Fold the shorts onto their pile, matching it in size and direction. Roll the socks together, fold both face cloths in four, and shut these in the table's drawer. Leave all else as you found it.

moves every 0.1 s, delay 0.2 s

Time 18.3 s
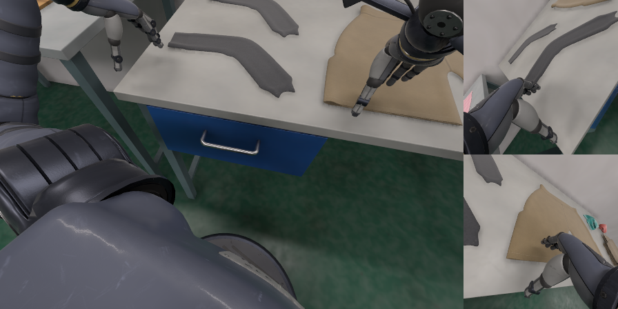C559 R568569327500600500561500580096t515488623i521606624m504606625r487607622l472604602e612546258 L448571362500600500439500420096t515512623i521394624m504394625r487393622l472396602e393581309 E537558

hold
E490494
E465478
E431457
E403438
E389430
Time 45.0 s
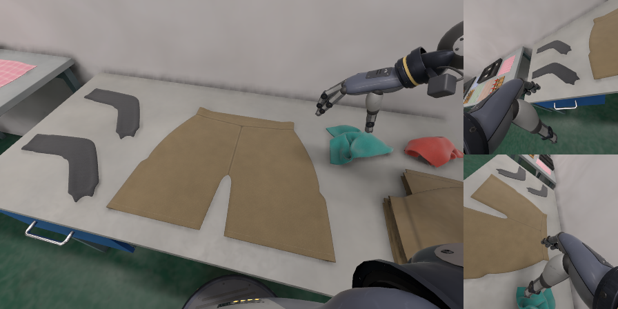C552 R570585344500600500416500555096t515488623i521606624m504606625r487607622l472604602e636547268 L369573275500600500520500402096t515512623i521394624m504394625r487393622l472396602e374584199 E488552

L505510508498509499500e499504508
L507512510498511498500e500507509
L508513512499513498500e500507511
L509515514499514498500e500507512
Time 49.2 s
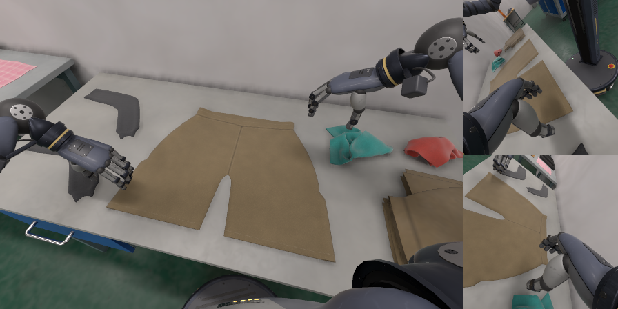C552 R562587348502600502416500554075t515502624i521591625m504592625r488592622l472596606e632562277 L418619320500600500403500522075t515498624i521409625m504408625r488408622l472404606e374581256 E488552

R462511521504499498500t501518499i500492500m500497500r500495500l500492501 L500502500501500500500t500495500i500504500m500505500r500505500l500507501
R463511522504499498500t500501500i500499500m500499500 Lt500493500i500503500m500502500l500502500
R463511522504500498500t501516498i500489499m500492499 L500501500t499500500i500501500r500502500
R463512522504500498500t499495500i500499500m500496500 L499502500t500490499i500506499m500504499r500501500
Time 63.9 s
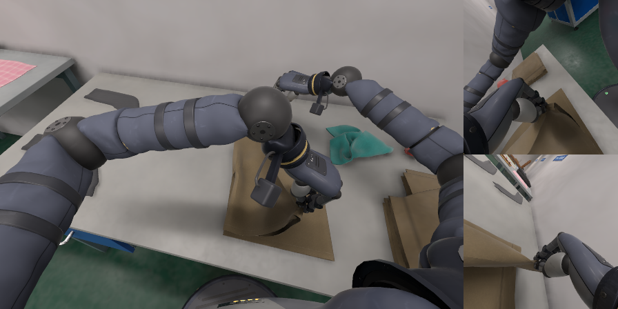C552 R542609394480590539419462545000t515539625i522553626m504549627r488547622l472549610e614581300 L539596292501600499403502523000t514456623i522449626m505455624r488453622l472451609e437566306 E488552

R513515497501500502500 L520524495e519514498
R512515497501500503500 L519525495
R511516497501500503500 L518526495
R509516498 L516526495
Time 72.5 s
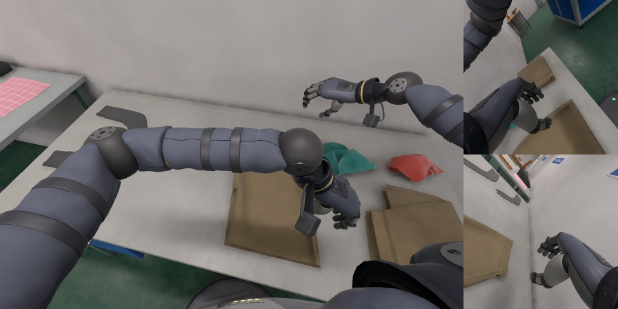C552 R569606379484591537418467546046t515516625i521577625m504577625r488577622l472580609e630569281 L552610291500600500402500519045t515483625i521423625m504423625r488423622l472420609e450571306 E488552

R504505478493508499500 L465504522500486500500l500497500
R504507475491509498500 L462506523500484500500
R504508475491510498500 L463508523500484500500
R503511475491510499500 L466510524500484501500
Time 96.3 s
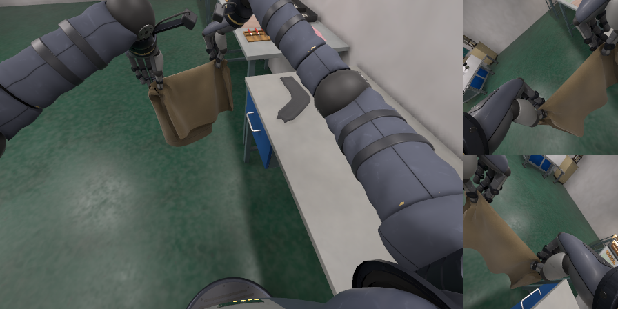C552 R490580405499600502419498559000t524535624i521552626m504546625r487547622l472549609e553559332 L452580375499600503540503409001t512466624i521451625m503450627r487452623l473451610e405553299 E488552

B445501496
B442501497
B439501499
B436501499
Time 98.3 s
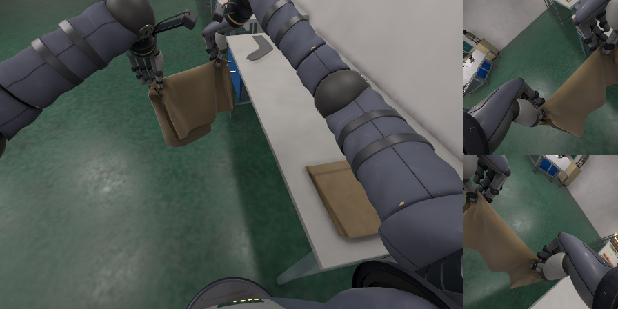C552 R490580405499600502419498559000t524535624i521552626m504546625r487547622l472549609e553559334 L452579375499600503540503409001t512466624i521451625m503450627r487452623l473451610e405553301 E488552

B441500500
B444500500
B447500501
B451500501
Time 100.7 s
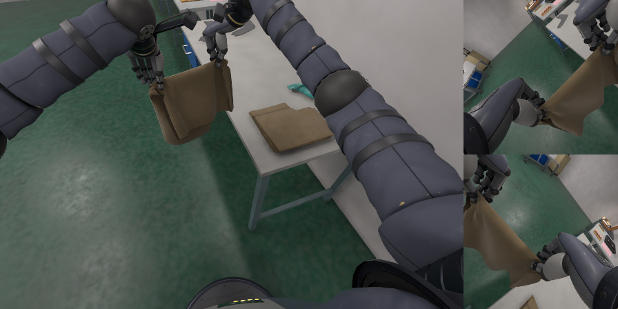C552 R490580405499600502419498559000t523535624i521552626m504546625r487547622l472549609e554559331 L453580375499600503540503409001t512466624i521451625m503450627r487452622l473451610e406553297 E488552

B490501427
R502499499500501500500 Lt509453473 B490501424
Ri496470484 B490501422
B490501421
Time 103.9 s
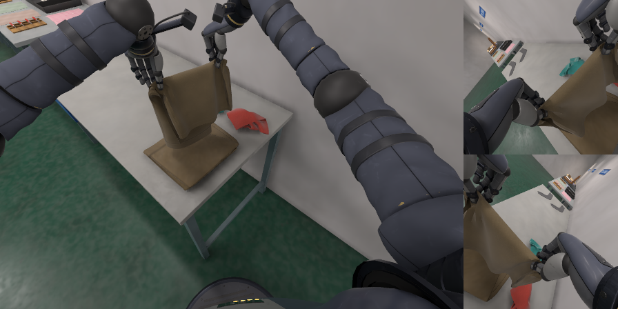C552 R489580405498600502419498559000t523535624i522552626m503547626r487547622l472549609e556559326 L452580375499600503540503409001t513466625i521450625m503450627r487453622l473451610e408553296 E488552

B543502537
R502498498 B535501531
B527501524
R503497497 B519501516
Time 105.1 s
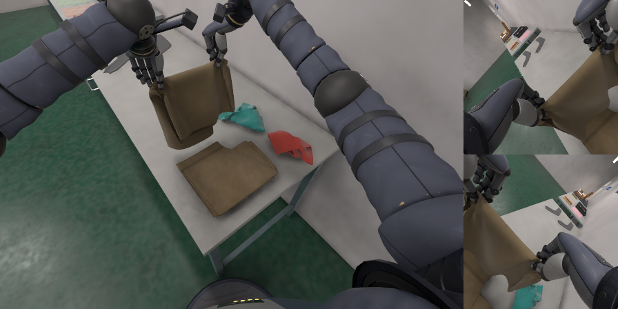C552 R490580405498600502419497559000t523535624i522552626m503547626r487547622l472549609e554559331 L452579375499600503540503409001t513466624i521450625m503449627r487452622l473451610e406553298 E488552

hold
hold
hold
hold
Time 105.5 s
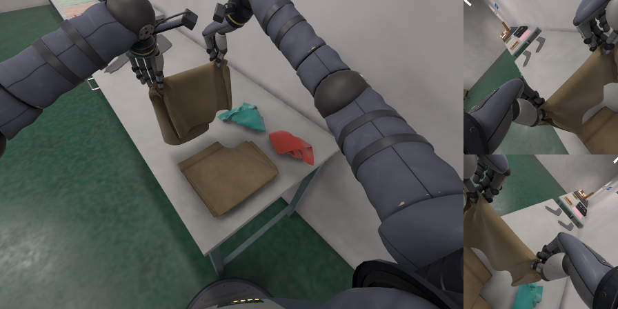C552 R490580405498600502419497559000t523535624i522552626m503547626r487547622l472549609e553559331 L452579375499600503540503409001t513466624i521450625m503449627r487452622l473451610e406553297 E488552

R500500500
hold
hold
hold
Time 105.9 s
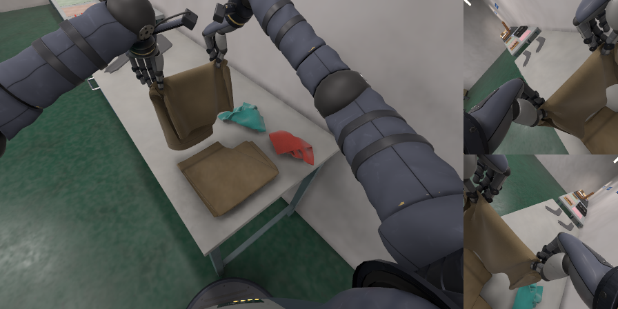C552 R490580405498600502419497559000t523535624i522552626m503547626r487547622l472549609e554559331 L452580375499600503540503409001t513466624i521450625m503449627r487452622l473451610e406553297 E488552

hold
hold
hold
hold
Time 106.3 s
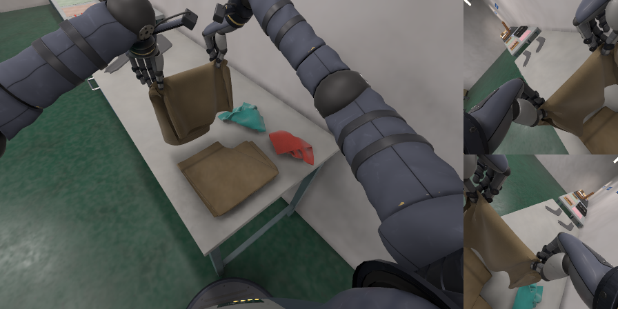C552 R490580405498600502419497559000t523535624i522552626m503547626r487547622l472549609e554559331 L452580375499600503540503409001t513466624i521450625m503449627r487452622l473451610e406553297 E488552

hold
hold
hold
hold
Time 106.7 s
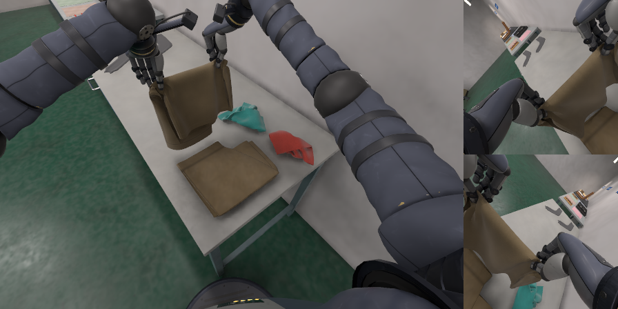C552 R490580405498600502419497559000t523535624i522552626m503547626r487547622l472549609e554559331 L452580375499600503540503409001t513466624i521450625m503449627r487452622l473451610e406553297 E488552

hold
hold
hold
hold
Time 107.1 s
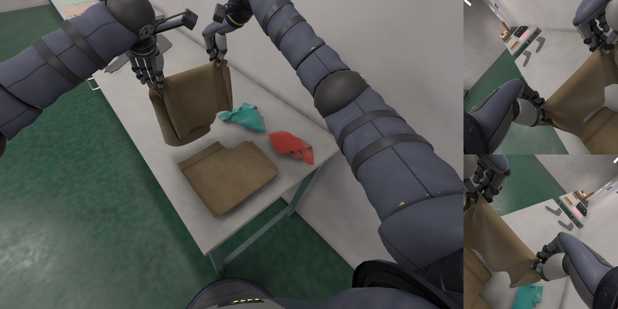C552 R490580405498600502419497559000t523535624i522552626m503547626r487547622l472549609e554559331 L452580375499600503540503409001t513466624i521450625m503449627r487452622l473451610e406553297 E488552

hold
hold
hold
hold
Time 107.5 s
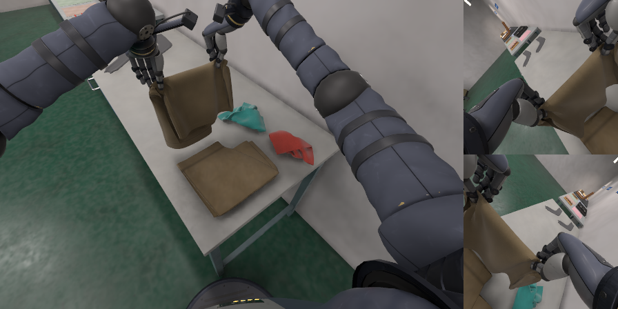C552 R490580405498600502419497559000t523535624i522552626m503547626r487547622l472549609e554559331 L452580375499600503540503409001t513466624i521450625m503449627r487452622l473451610e406553297 E488552

hold
hold
hold
hold
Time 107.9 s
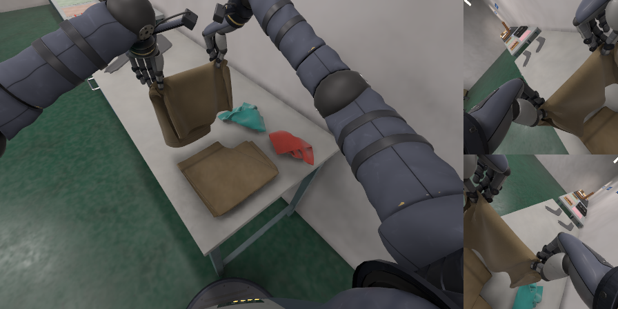C552 R490580405498600502419497559000t523535624i522552626m503547626r487547622l472549609e554559331 L452580375499600503540503409001t513466624i521450625m503449627r487452622l473451610e406553297 E488552

R500502501 L500503502
R501506504 L500507505
R501511507500501500500 L500511507500501500500
R501514508 L500514509
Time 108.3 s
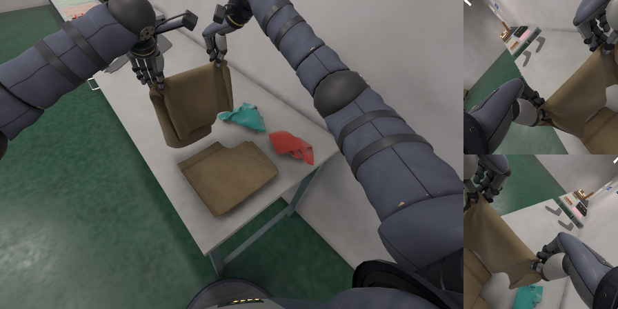C552 R490581406498600502419497559000t523535624i522552626m503547626r487547622l472549609e553560331 L452581376499600503540503409001t513466624i521450625m503449627r487452622l473451610e406553298 E488552

R502516507500501500500 L501517508
R503516506500501500500 L502518506500501500500
R503517504500501501500 L503518504
R503517501 L503518501
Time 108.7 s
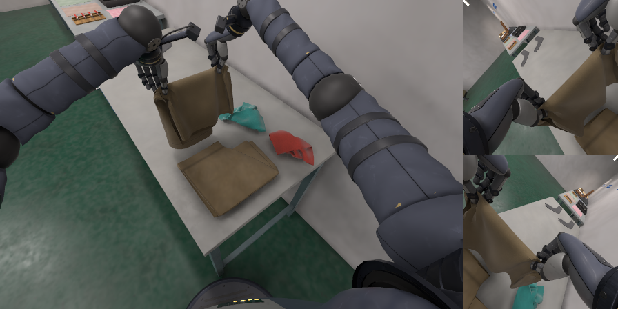C552 R491588409498600502420498560000t523535624i522552626m503547626r487547622l472549609e552561330 L453588380499600503539503408001t513466625i521450625m503449627r487452622l473451610e408557298 E488552

R505517496501501501500 L504516496501501501500
R507515491502501501500 L506514491502501501500
R509513487502500501500 L509513488502500501500
R510511487502500501500 L510512486502499501500
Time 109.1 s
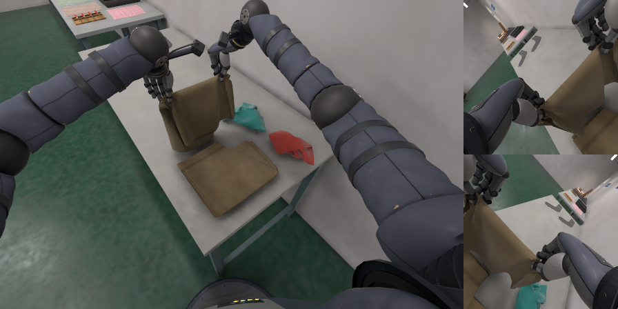C552 R492596408497600503421496561000t523535624i522552626m503547626r487547622l472549609e554566329 L455596379498600503538504407001t513466625i521450625m503449627r487452622l473451610e408561298 E488552

R510511487501500502500 L510511486502500502500e499504499
R510511487501500502500 L509511487e499503499
R510512487502500501500 L509511488501500501500
R510512487502500501500 L509513487502500501500
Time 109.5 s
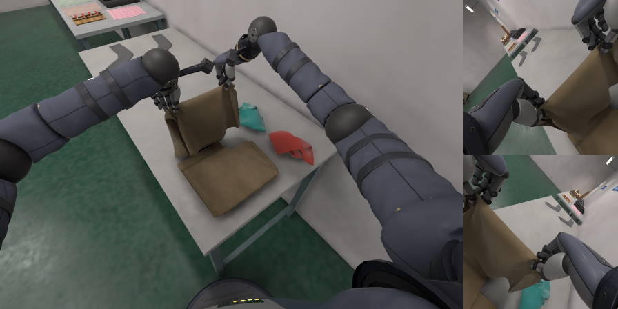C552 R496601403495600506421492561000t523535624i522552626m503547626r487547622l472549609e564576327 L459601374496600507538508408001t513466624i521450625m503449627r487452622l473451610e407564297 E488552

R510512487 L510512487502500501500
R510511488501500502500 L510512487502500502500
R510511488502500502500 L510511487
R510512487 L510512486501500501500
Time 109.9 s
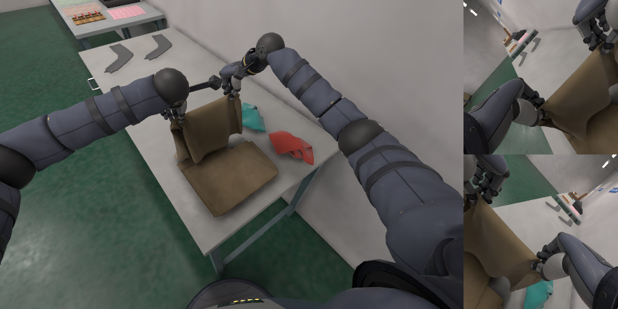C552 R501607398493599508421489561000t523535624i522552626m503547626r487547622l472549609e573583323 L463607369494599509538511408001t513466624i521450625m503449627r487452622l473451610e407568296 E488552

R510512487501500501500 L509512486502499501500
R509512487502500502500 L509512487502499502500
R510512487e519507489 L509511487502500502500
R510512487502499501500 L510511487
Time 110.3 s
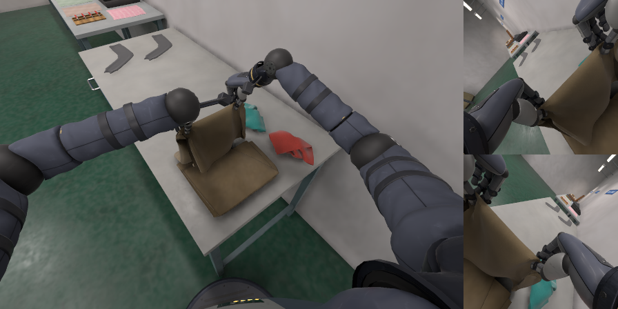C552 R505612392491599511422486560000t523535624i522552626m503547626r487547622l472549609e581588319 L467612363492599512538514409001t513466624i521450625m503449627r487452622l473451610e408572296 E488552

R510512487502499502500 L510512487501500501500e505505501
R510512487502500502500 L509513487502500502500e505505501
R509512488 L509512487502500502500e507507501
R509511488501500501500 L509511488502500502500e506508500
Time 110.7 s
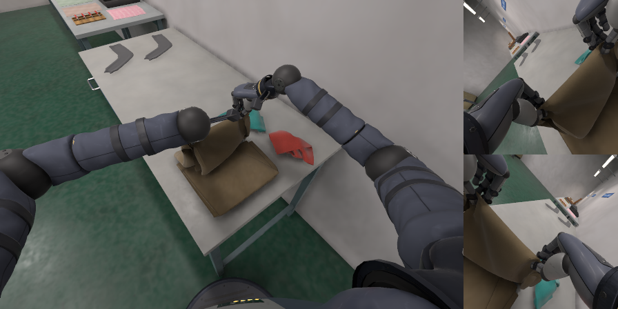C552 R509617386488598514422482559000t523535624i522552626m503547626r487547622l472549609e589592313 L471617358490598515537517409001t513466624i521450625m503449627r487452622l473451610e410575296 E488552

R507509490502500501500 L507509491e505506500
R505507494501500501500 L505507493
R502503497 L502503496
hold
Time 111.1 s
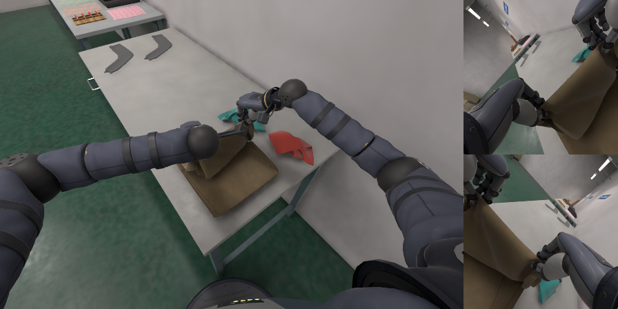C552 R512622382487598517422479559000t523535624i522552626m503547626r487547622l472549609e595595308 L474622353488598517537520409001t513465624i521450625m503449627r487452622l473451610e413578296 E488552

R500500500 L499499500501500500500
hold
hold
hold
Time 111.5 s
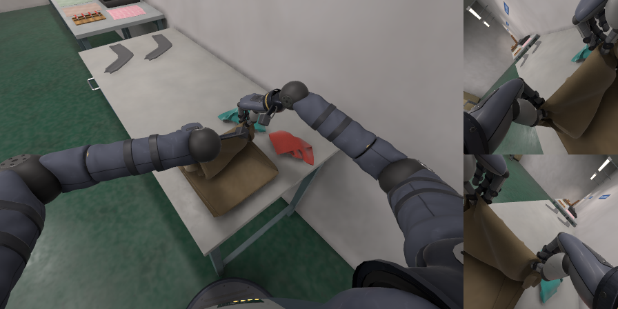C552 R513623382486598516422479559000t523535624i522552626m503547626r487547622l472549609e596595307 L475623352488598518537521409001t513465624i521450625m503449627r487452622l473451610e413579296 E488552

R502502497501500500500 L502503497
R504505494502500501500 L504506494501500501500
R507509491 L507509491501500502500
R509511489502500502500 L509511488502500502500
R510513488502500502500 L509512488502500502500
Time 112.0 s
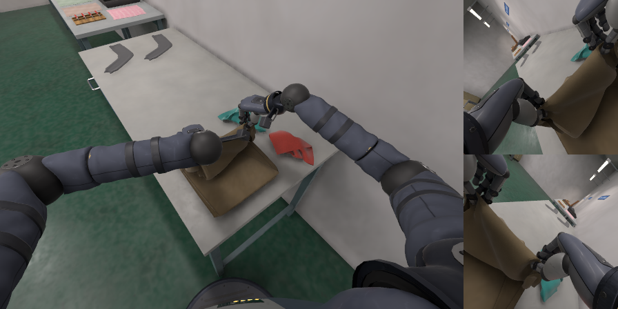C552 R513624381486598517422478559000t523535624i522553626m503547626r487547622l472549609e597596305 L476624352487598518537521410001t513465624i521450625m503449627r487452622l473451610e414580296 E488552

R509513488502500502500 L509513488502500502500
R509512489502500501500 L509513488502500501500
R509512488503500501500 L509512487502500501500e509506501
R510512488503500502500t499543475 L509512487502500502500
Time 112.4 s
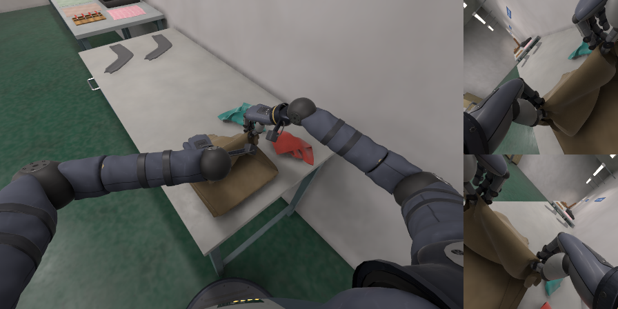C552 R517629375483596520423474558000t523535624i522553626m503547626r487547622l472549609e603598299 L480629347484596521536525410001t513465624i521450625m503449627r487452622l473451610e417584296 E488552

R510512488502500502500 L509512488502500502500
R510512488502500502500 L509512488502500502500
R509512488502500502500 L508512487502500502500
R509512488502500501500 L509512487502500502500
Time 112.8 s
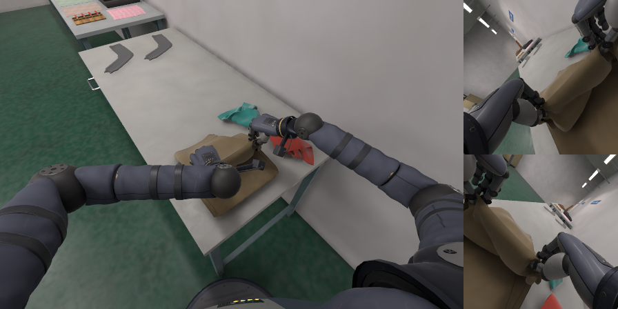C552 R522635370481595524423470557000t523535624i522553626m503547626r487547622l472549609e608599292 L484635341482595524535529411001t513465624i521450625m503449627r487452622l473451610e422587296 E488552

R510512487502500501500 L509511487503500502500
R510512487502500502500 L510512487503500502500
R510511488503500502500 L509511487
R509511488503500502500 L510511487502500501500
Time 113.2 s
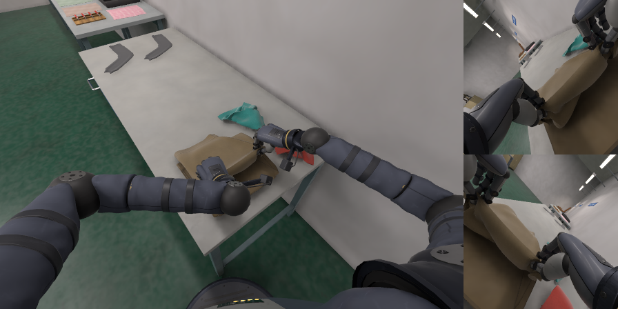C552 R525639366479594527424467556000t523535624i522553626m503547626r487547622l472549609e614598285 L487639337479594527535533412001t513465624i521450626m503449627r487452622l473451610e427592295 E488552

R510511487502500502500 L509511487503500502500e514507499
R510511487502500502500 L510511486502500502500
R510511487502500502500 L510511486502500502500
R510511487503500502500 L511511486503500502500e513515491
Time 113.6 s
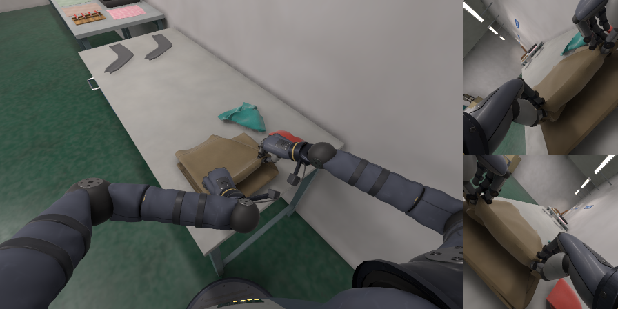C552 R530645359476592531425462555000t523535624i522553626m503547626r487547622l472549609e618597279 L492645330477592531534538414001t513465624i521450626m503449627r487452622l473451610e433596294 E488552

R510510487503500502500 L511510486e508537472
R508508489 L508508489502500501500e503541466
R505506492501500500500 L503507492502500502500e503527475
R503504496 Le502513488
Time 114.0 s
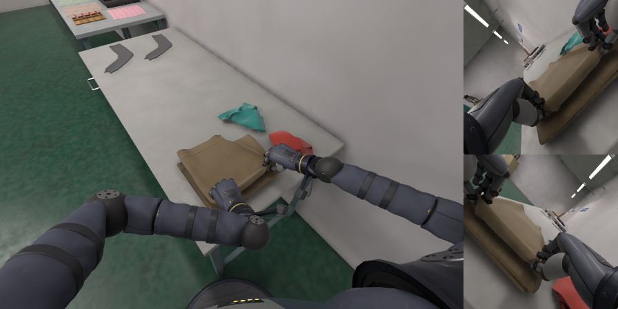C552 R534650354473590535427457553000t523535624i522553626m503547626r487547622l472549609e622595273 L497650325475590534533541415001t513465624i521450626m503449627r487452622l473451610e438605288 E488552

R502504498
L501503499
R501503499499501500500
hold
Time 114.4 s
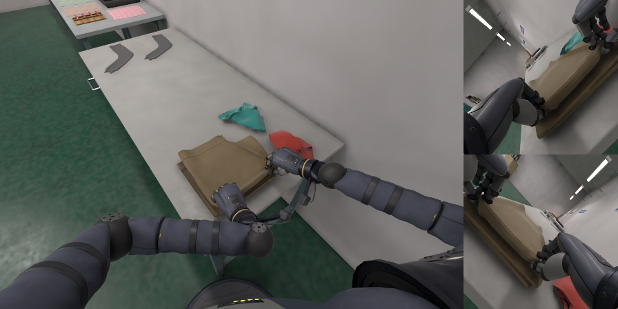C552 R536650352472589536427456552000t523535624i522553626m503547626r487547622l472549609e623595272 L498650323473589536532544416001t513465624i521449626m503449627r487452622l473451610e439612282 E488552

hold
R502503498496500498500 L501502497496501498500
R503502495494500496500 L501501495494501496500
R503502494494500495500 L501500494494501496500
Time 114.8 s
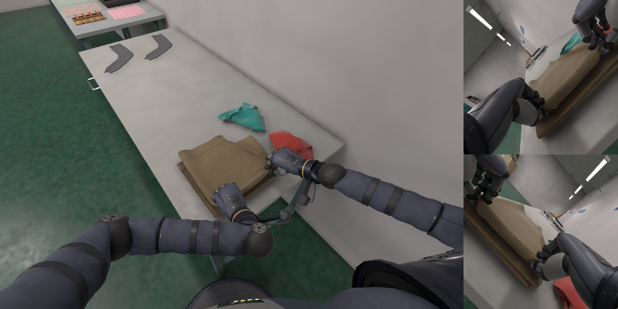C552 R536650352472589536427455552000t523535624i522553626m503547626r487547622l472549609e623595271 L498650323473589537532544416001t513465624i521449626m503449628r487452622l473451610e439612282 E488552

R503501494494500495500 L501500494494500496500
L501501496
R501502499498500499500
hold
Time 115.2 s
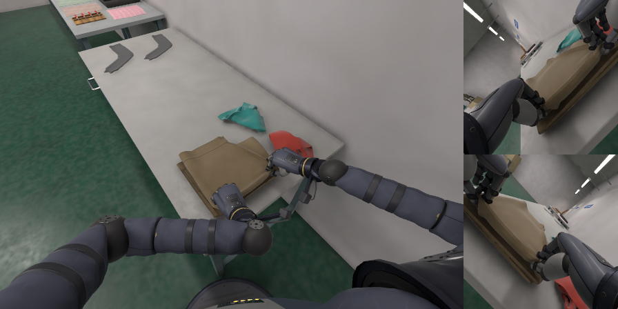C552 R537650350477593529425464555000t523535624i522553626m503547626r487547622l472549609e624594272 L499650321478593530534536413001t513465624i521449626m503449627r487452622l473451610e437613281 E488552

hold
R501501498t499542476i496470484 L500501497t508455475i496527485r500500499
R501499497t497532485i498481491m501496496r499506501l499506501 L501499496t506466484i498517492m502508494r499494500l499495501
R502497496t493507497i499502498m500513501r499515501l498516501 L503497495t503492496i500496499m501489499r500487500l497482501e502509490
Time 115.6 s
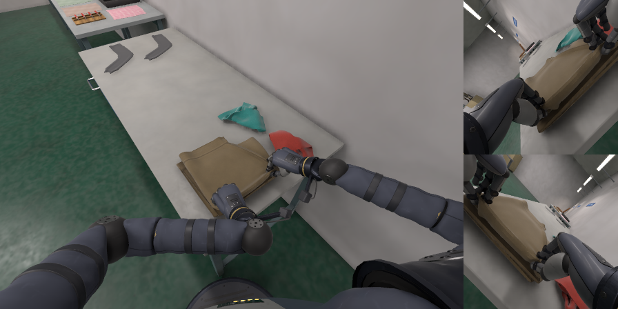C552 R537650350477593528425465556000t523535624i522553626m503547626r487547622l472549609e624593272 L499650321479593529534535413001t513465624i521449626m503449627r487452622l473451610e437613281 E488552

R503495496t492487501i501516500m500522500r499523500l500522500 L503495495500501500500t502512500i499481500m500479500r499478500l499475500e503516481
R503493496t493483501i502518499m501518500r500517500 L503493495t501517501i499480500m500484499r500484500l500482499e504516481
R503491495t495482501i501517498m501516499r501509499 L503492495500500500500t501520501i499482498m500487498r501490499l502492499e506514483
R503489495499500499500t498493500i500507499m500507500r501505499l501505499 L503489495499500500500t500508500i500493499m500496498r501494500l501497499e508513482
